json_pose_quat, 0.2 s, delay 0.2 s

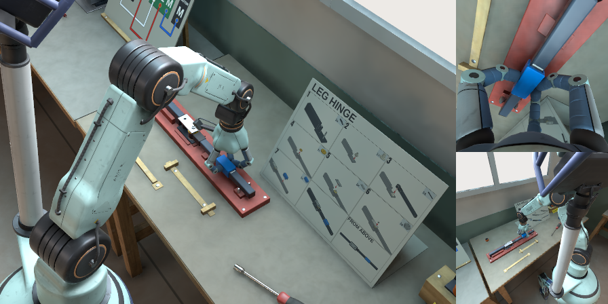R 388 206 876, -5 -2 -100, 97 23 -5, 20, tips 0 -27 130, 7 11 126, -7 11 126. Base. Camera 2 -694 1996, 27 62 -74, 92 -39 1
{"arm": {"position": [0.388, 0.206, 0.876], "rotation": [0.013, -0.618, -0.786, 0.024], "gripper": 0.020, "thumb": [0.000, -0.027, 0.130], "index": [0.007, 0.011, 0.126], "middle": [-0.007, 0.011, 0.126]}, "base": [0.000, 0.000, 0.000]}

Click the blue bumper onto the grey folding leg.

{"arm": {"position": [0.389, 0.207, 0.877], "rotation": [0.011, -0.619, -0.785, 0.024], "gripper": 0.004, "thumb": [0.000, -0.003, 0.118], "index": [-0.005, -0.003, 0.115], "middle": [0.005, -0.003, 0.115]}}
